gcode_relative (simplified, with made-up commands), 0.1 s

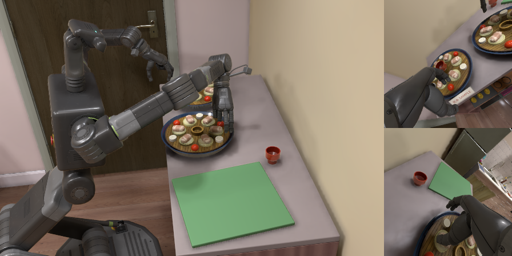R 557 -114 103, -1 0 -100, -27 -96 0, 74, tips 15 2 124, 23 91 126, 6 93 126, -10 40 66, -21 39 59. L 401 296 117, -1 0 -100, -97 26 0, 62, tips 15 -8 124, 24 -85 126, 6 -86 126, -10 -40 66, -22 -39 60. Base. Camera 54 -1394 1063, 22 78 -58, 95 -31 -5

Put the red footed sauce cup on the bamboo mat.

T1 G91 G1 X12.2 Y-17.4 Z-0.1 A0.0 B0.2 C3.6 S70.1
T1 M100 (thumb) 0.0 -1.7 0.1
T1 M100 (middle) 0.5 1.0 0.3
T1 M100 (ring) -1.0 0.0 -0.2
T2 G91 G1 X0.0 Y0.0 Z0.0 A0.0 B0.0 C0.0 S62.4
